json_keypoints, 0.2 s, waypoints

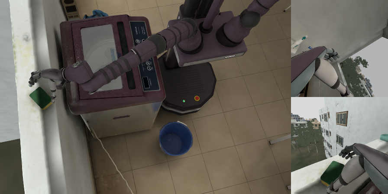R 329 -984 1251, 30 -53 -79, -74 -65 16, 107, tips 15 -17 140, 21 104 141, 4 106 140, -12 106 136, -28 108 119. L 489 75 1555, 0 -99 10, -100 0 -1, 114, tips 15 24 137, 21 -109 141, 4 -109 141, -13 -110 136, -28 -111 118. Camera 829 -706 2386, -32 14 -94, 23 97 7
{"right": {"points": [293.7, -919.9, 1345.7, 376.8, -942.3, 1240.6, 282.1, -1025.0, 1260.5], "thumb": [15.1, -17.3, 139.8], "index": [21.0, 103.9, 141.0], "middle": [4.0, 106.1, 140.5], "ring": [-12.5, 106.2, 135.9], "little": [-28.0, 108.4, 119.4]}, "left": {"points": [489.0, 194.7, 1542.5, 421.9, 75.2, 1554.1, 556.1, 75.3, 1555.3], "thumb": [15.0, 24.4, 137.4], "index": [21.1, -109.3, 140.6], "middle": [4.0, -109.3, 140.5], "ring": [-12.5, -110.0, 135.9], "little": [-28.0, -111.1, 118.1]}}

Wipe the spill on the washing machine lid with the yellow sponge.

{"right": {"points": [300.5, -939.5, 1314.2, 385.3, -961.0, 1209.1, 287.7, -1046.0, 1229.4], "thumb": [15.2, -20.7, 138.3], "index": [21.0, 105.1, 140.6], "middle": [4.0, 105.7, 140.5], "ring": [-12.5, 106.0, 135.9], "little": [-28.1, 108.1, 119.1]}, "left": {"points": [488.8, 194.8, 1542.5, 421.6, 75.4, 1554.2, 555.8, 75.5, 1555.6]}}
